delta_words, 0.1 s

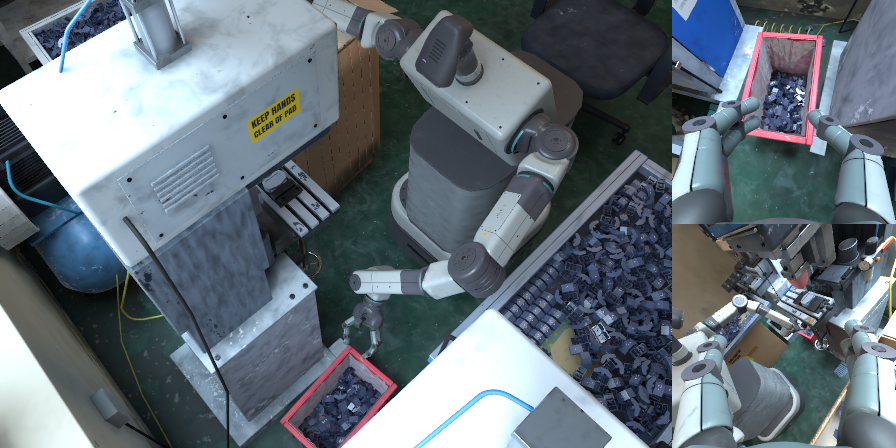R -198 997 1122, 26 47 -84, -90 44 -3, 126, tips 0 -75 146, 12 74 147, -12 74 147. L 16 1731 575, -30 76 -57, -81 11 57, 54, tips 0 36 146, 12 -35 147, -12 -35 147. Camera 2100, -2 87 50, 100 3 0

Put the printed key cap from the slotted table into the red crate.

R right 0 tipaway 0i500500500m500500500 L left 1 up 8 away 2 tipaway 0 open 1t500499500i500500500m500500500
